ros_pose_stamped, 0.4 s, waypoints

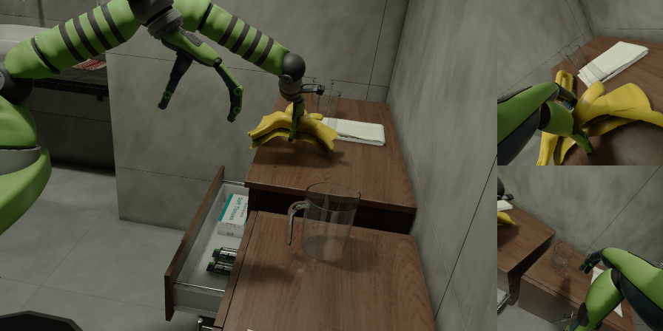R 581 96 855, 0 0 -100, 100 0 0, 118, tips 15 -28 141, 23 110 144, 6 110 144. L 751 563 631, 0 0 -100, -8 -100 0, 45, tips 14 -9 147, 23 -69 143, 6 -70 143. Camera 804 -680 1169, -13 87 -47, 98 18 7
right_pose: {position: {x: 0.5813, y: 0.0961, z: 0.8549}, orientation: {x: -0.707, y: -0.707, z: 0.001, w: 0.000}}
right_gripper: {position: 0.1181}
right_thumb: {thumb_x: 0.0151, thumb_y: -0.0277, thumb_z: 0.1408}
right_index: {index_x: 0.0232, index_y: 0.1102, index_z: 0.1438}
right_middle: {middle_x: 0.0062, middle_y: 0.1104, middle_z: 0.1438}
left_pose: {position: {x: 0.7511, y: 0.5632, z: 0.6305}, orientation: {x: 0.999, y: -0.039, z: 0.000, w: 0.001}}
left_gripper: {position: 0.0455}
left_thumb: {thumb_x: 0.0137, thumb_y: -0.0094, thumb_z: 0.1472}
left_index: {index_x: 0.0225, index_y: -0.0694, index_z: 0.1427}
left_middle: {middle_x: 0.0062, middle_y: -0.0703, middle_z: 0.1431}

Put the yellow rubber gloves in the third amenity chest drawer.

right_pose: {position: {x: 0.5816, y: 0.0961, z: 0.8543}, orientation: {x: -0.707, y: -0.707, z: 0.001, w: 0.000}}
left_pose: {position: {x: 0.6811, y: 0.5491, z: 0.6932}, orientation: {x: 0.999, y: -0.043, z: -0.002, w: 0.018}}
left_gripper: {position: 0.0307}
left_thumb: {thumb_x: 0.0163, thumb_y: -0.0404, thumb_z: 0.1477}
left_index: {index_x: 0.0207, index_y: -0.0515, index_z: 0.1372}
left_middle: {middle_x: 0.0058, middle_y: -0.0611, middle_z: 0.1408}
